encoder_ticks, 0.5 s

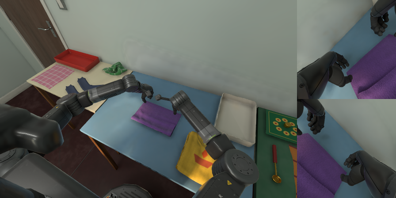R joints 82 27 -81 81 53 -66 48, 621 -87 60, -3 0 -100, 98 19 -3, 30, tips 15 25 124, 21 69 125, 4 70 125, -13 70 121, -28 72 109. L joints 73 26 -66 80 47 -71 39, 627 102 60, -3 0 -100, -98 20 3, 30, tips 15 -25 124, 21 -69 125, 4 -69 125, -13 -69 122, -27 -72 110. Torso joints 244. Base. Camera 117 -206 725, 58 34 -74, 45 -89 -5
2980,2353,1127,2974,2649,1300,2596,30,15,25,124,21,69,125,4,70,125,-13,70,121,-28,72,109,2881,2343,1293,2962,2581,1240,2488,30,15,-25,124,21,-69,125,4,-69,125,-13,-69,122,-27,-72,110,244,0,0,2048

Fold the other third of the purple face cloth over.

2973,2339,1125,2945,2625,1321,2597,30,15,24,124,21,70,125,4,69,125,-13,70,121,-28,72,109,2875,2332,1292,2931,2566,1271,2477,30,15,-24,124,21,-69,125,4,-70,125,-13,-69,122,-27,-71,110,244,0,0,2048
